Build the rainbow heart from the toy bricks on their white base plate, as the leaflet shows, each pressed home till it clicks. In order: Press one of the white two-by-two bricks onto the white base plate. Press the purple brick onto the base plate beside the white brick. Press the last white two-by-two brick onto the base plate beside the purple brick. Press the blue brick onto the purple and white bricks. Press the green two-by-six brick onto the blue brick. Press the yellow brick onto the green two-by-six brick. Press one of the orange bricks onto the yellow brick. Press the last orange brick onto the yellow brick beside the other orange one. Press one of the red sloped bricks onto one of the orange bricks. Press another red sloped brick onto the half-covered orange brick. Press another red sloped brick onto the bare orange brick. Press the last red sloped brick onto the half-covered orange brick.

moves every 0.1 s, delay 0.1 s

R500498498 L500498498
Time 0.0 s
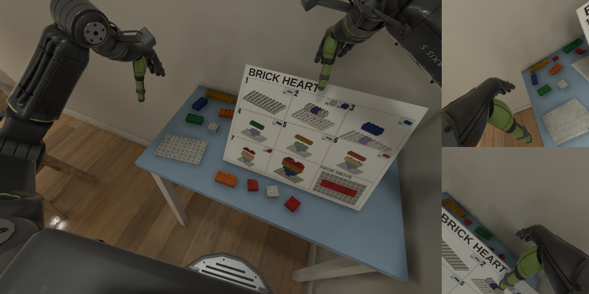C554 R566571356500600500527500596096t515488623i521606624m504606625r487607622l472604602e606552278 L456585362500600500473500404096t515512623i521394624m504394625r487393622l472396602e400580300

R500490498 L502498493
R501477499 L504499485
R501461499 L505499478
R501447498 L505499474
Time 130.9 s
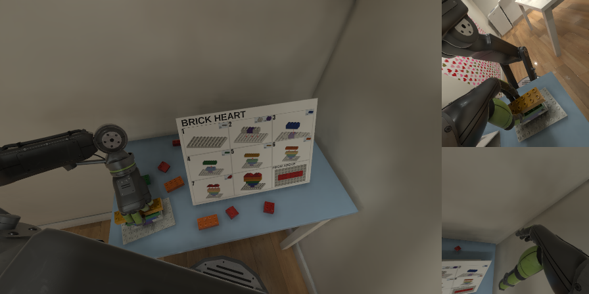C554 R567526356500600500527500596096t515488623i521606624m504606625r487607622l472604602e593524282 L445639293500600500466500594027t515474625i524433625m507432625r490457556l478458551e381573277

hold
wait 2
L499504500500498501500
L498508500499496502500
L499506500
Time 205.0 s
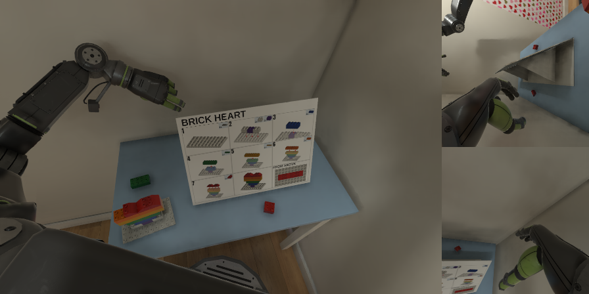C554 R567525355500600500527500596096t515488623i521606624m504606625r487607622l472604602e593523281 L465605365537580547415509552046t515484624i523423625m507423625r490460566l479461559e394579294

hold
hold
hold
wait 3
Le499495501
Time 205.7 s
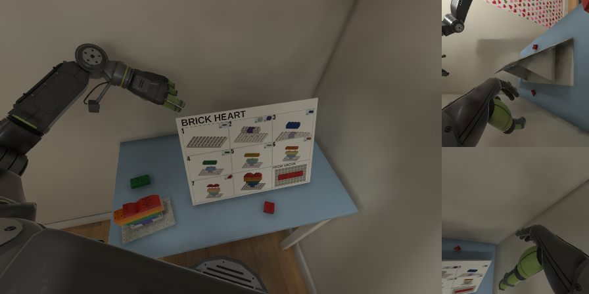C554 R566525355500600500527500596096t515488623i521606624m504606625r487607622l472604602e593523281 L465605365537581547415509552046t515484624i523423625m507423625r490460566l479461559e394580294

L501498498e495487501
Le494483502
Le495484502
Le496483503
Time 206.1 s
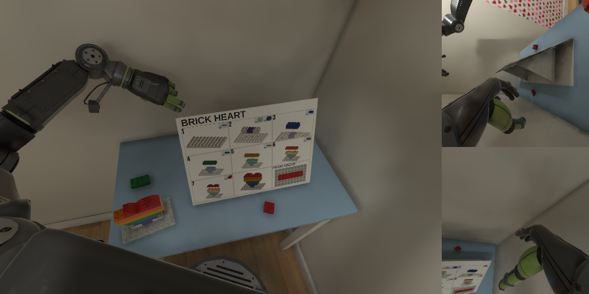C554 R566525355500600500527500596096t515488623i521606624m504606625r487607622l472604602e593524281 L465605365537581546415509552046t515484624i523423625m507423625r490460566l479461559e391573294

Le496484502
Le497485502
Le498486502
Le499486503
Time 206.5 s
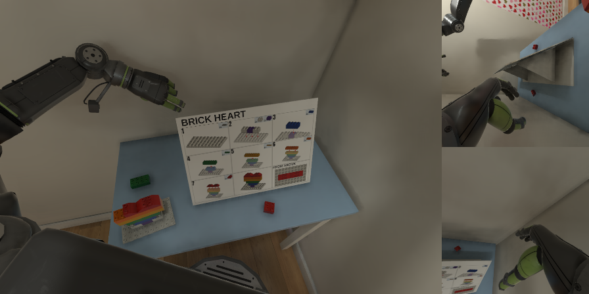C554 R567525355500600500527500596096t515488623i521606624m504606625r487607622l472604602e593523281 L465605365537581546415509552046t515484624i523423625m507423625r490460566l479461559e389566294

Le499488502
hold
hold
hold
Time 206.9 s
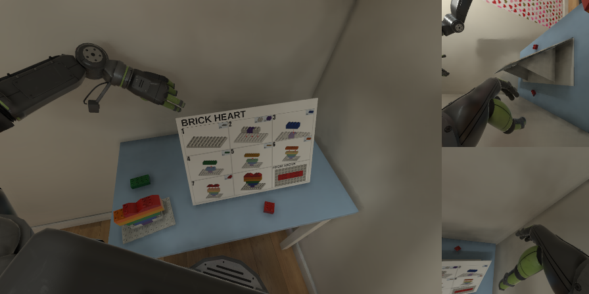C554 R567525355500600500527500596096t515488623i521606624m504606625r487607622l472604602e593524281 L465605365537581546415509552046t515484624i523423625m507423625r490460566l479461559e389563294

R501501498 L501500499
R501505498e499506501 L501505499e501506502
R501511498e498512501 L501511499e501513501
R501517498e498518501 L500516498e501519501
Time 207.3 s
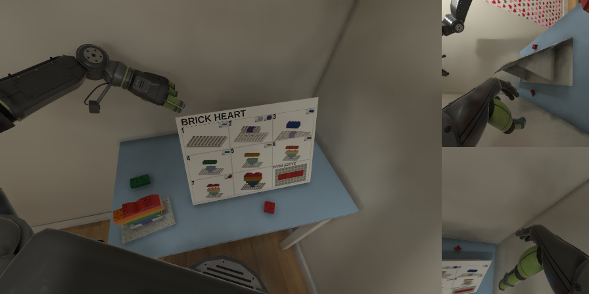C554 R567526355500600500527500596096t515488623i521606624m504606625r487607622l472604602e593524281 L465606365537581546415509552046t515484624i523423625m507423625r490460566l479461559e389563295

R501521498e500522501 L500520498e501521501
R501525498e501524501 L501524499e501522501
R501523499e500523501 L501523499e502523502
R501519499e498520501 L501519499e501521501
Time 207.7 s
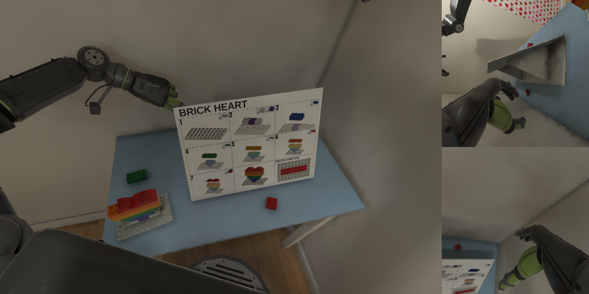C554 R567527355500600500527500596096t515488623i521606624m504606625r487607622l472604602e594525281 L465607365537581546415509552046t515484624i523423625m507423625r490460566l479461559e389563295

R501518498e498519501 L501518499e501520501
R501519498e499520500 L501518499e501521501
R501520498e499521500 L501519499e501522501
R501521499e499522501 L501521499e501523501
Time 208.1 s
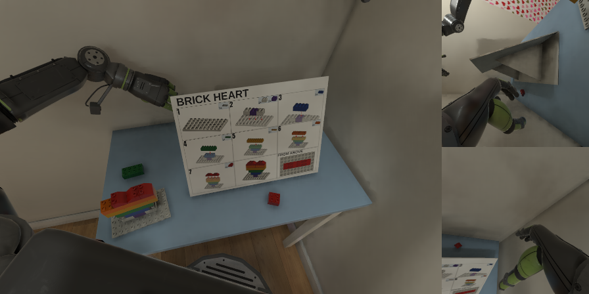C554 R567527355500600500527500596096t515488623i521606624m504606625r487607622l472604602e594525281 L465607365537581546415509552046t515484624i523423625m507423625r490460566l479461559e389563295

R501519499e499520501 L501519499e501521500
R501516499e499517501 L501516499e500518500
R501516498e499517500 L500516498e500517500
R501518498e499520500 L500518498e500519500
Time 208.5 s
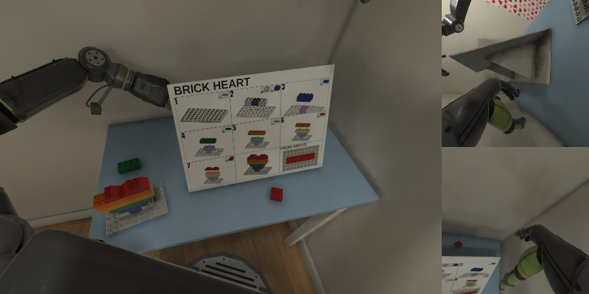C554 R567527355500600500527500596096t515488623i521606624m504606625r487607622l472604602e594525281 L465607365537581546415509552046t515484624i523423625m507423625r490460566l479461559e389563295

R501519498e498520501 L501518499e500520501
R500520499e498521501 L501518499e501522501
R501519499e498520501 L501518499e501522500
R501514498e497517500 L501514499e500519500
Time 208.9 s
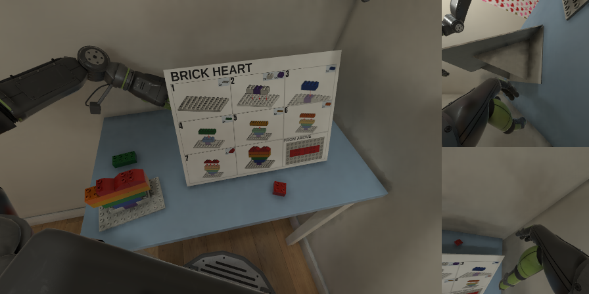C554 R567527356500600500527500596096t515488623i521606624m504606625r487607622l472604602e594525282 L465607365537581546415509552046t515484624i523423625m507423625r490460566l479461559e389563295

R501508498e497510500 L501508499e500513501
hold
hold
hold
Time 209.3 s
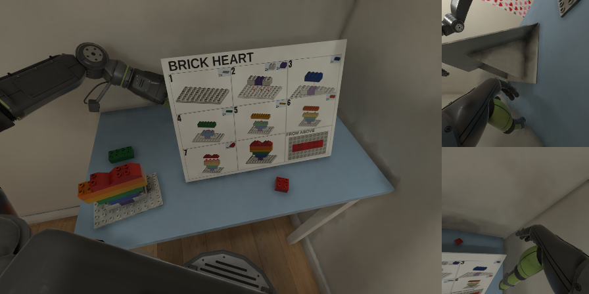C554 R567525356500600500527500596096t515488623i521606624m504606625r487607622l472604602e593523282 L465605365537581547415509552046t515484624i523423625m507423625r490460566l479461559e389562295

hold
hold
L514500502t500502500i500498500m500498500
L527501505
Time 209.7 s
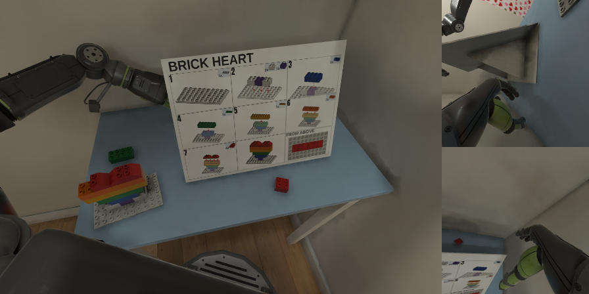C554 R567525356500600500527500596096t515488623i521606624m504606625r487607622l472604602e593524282 L467606366537581546415509552046t515484624i523423625m507422625r490460566l479461559e390563297

L535501508
L537501508
L537501508
L537501508
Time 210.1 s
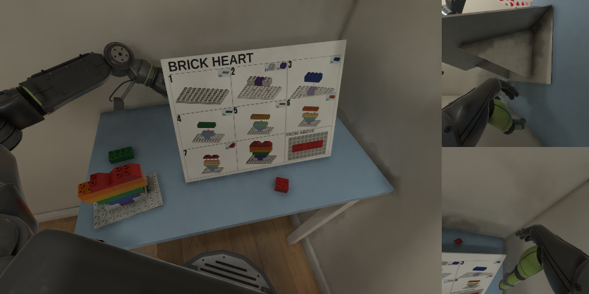C554 R567526356500600500527500596096t515488623i521606624m504606625r487607622l472604602e593524281 L483607369537581546415509552050t515486624i523421625m507421625r490460566l479461559e399566305

L538501507500499500500e524501519
L537501507
L537501508
L537502508
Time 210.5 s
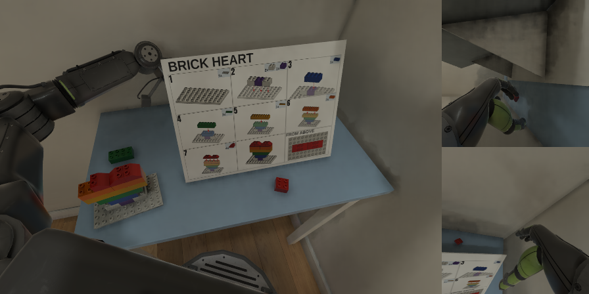C554 R567526355500600500527500596096t515488623i521606624m504606625r487607622l472604602e593524281 L499608373536581546415509551050t515486624i523421625m507421625r490460566l479461559e410567313

L537501508
L537501508
L537501507e532499514
L537501507e533498512
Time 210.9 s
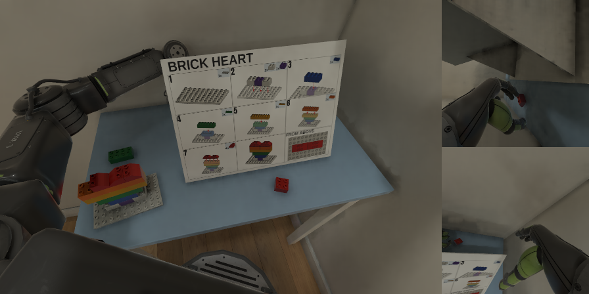C554 R567525355500600500527500596096t515488623i521606624m504606625r487607622l472604602e593523281 L516609377536581546415509551050t515486624i523421625m507421625r490460566l479461559e424568319

L531500506
L524500504
L512500502
hold
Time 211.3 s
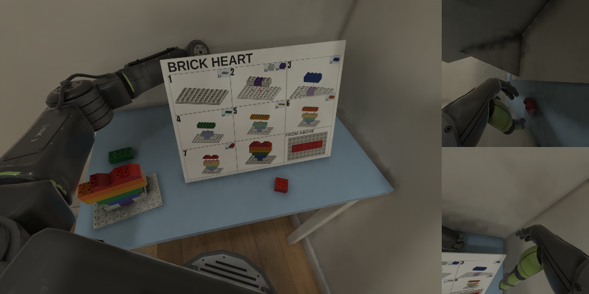C554 R566526355500600500527500596096t515488623i521606624m504606625r487607622l472604602e593524281 L526610379536581546415509551050t515486624i523421625m507421625r490460566l479461559e434568322

hold
L500498499
hold
hold
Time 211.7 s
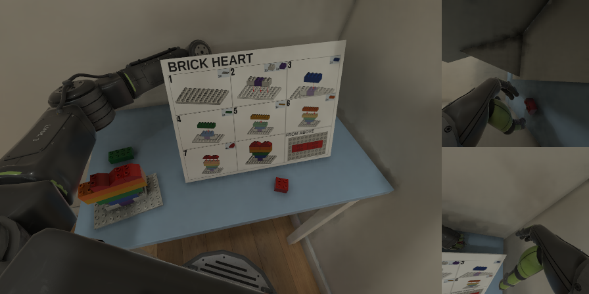C554 R566526355500600500527500596096t515488623i521606624m504606625r487607622l472604602e593524281 L526610379536581547415509551050t515486624i523421625m507421625r490460566l479461559e434568322

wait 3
L499499499
hold
L499499500
hold
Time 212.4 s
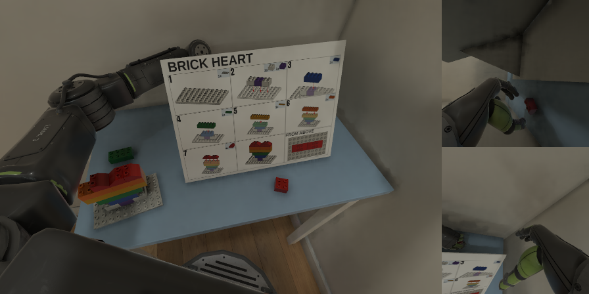C554 R566526355500600500527500596096t515488623i521606624m504606625r487607622l472604602e593524281 L526610379536581547415509551050t515486624i523421625m507421625r490460566l479461559e434568322

hold
hold
L500508497t500496500i500502500m500501500
L499516497500501500500t501486498i500506499m500506499r500499498l500500499
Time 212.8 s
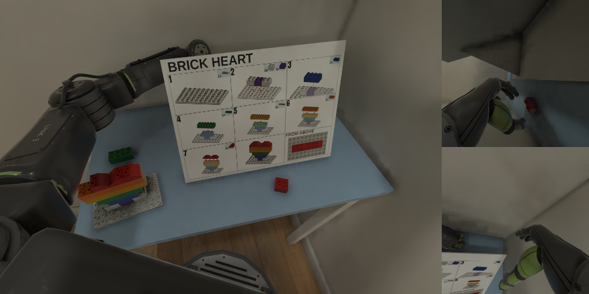C554 R566526355500600500527500596096t515488623i521606624m504606625r487607622l472604602e593524281 L526611379536581547415509551049t515485624i523421625m507421625r490460566l479461559e434569321

L499517497t501494500i500503500m500502500r500499500l501500500
L499513498t501485497i500508499m499508499r500499498l500500499
L500508499t499506501i500498501m500499501r500500501l500500501
L500502499t499507501
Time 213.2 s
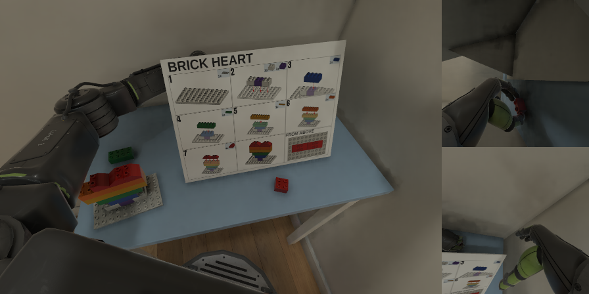C554 R566526355500600500527500596096t515488623i521606624m504606625r487607622l472604602e593524281 L525618379537581546415509552031t516473623i523428625m506427624r490459564l479461558e434573321

Lt499511502
Lt500504500
Lt500494500i500506500m500505500
hold
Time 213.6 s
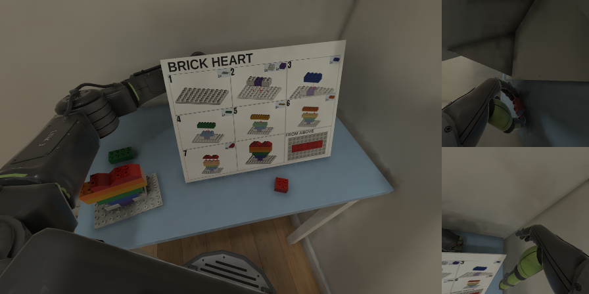C554 R566526355500600500527500596096t515488623i521606624m504606625r487607622l472604602e593524281 L525618379537581546415509552042t514482624i523425626m507425625r490459566l479461559e434573321

L501499499i500506500m500505500
Lt500495500i501507500m500505500
Lt500496500i501507500m500505500
Lt500496500i500507500m500505500
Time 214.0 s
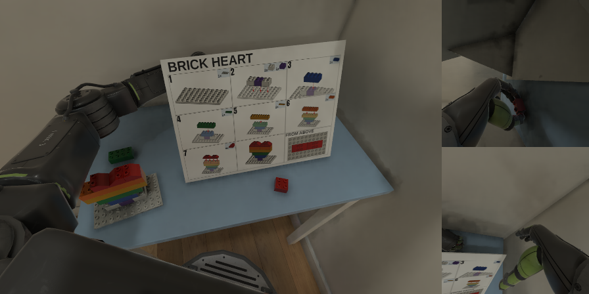C554 R567526355500600500527500596096t515488623i521606624m504606625r487607622l472604602e593524282 L526617379537581546415509552029t515475625i524431626m507431626r490459566l479461559e435573321

Lt500498499i500504499m500501499
Lt501493498i499505498m500503498r500500499l500500499
L499499499t501487497i499506498m500505498r500500497l501500497
L494491498t502485496i499508498m499506498
